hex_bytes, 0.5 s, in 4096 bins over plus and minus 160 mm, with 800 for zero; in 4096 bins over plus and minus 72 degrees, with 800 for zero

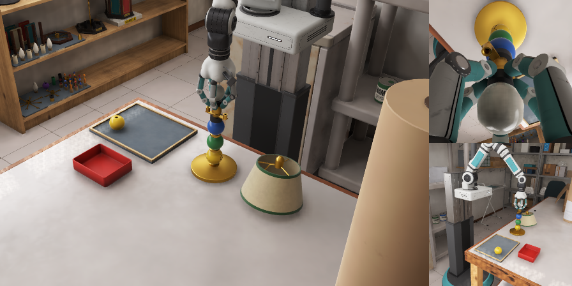R 36 756 1310, 0 100 0, -84 0 55, 24, tips 0 -21 145, 20 -6 145, 11 16 145, -11 16 145, -19 -6 145. Base. Camera 1005, 2 57 82, 100 -4 0

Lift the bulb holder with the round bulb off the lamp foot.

8008008007FC7FF1D0F228008277E07C080D7C67DB7D27C682D7BD7C283580E7C6800800800
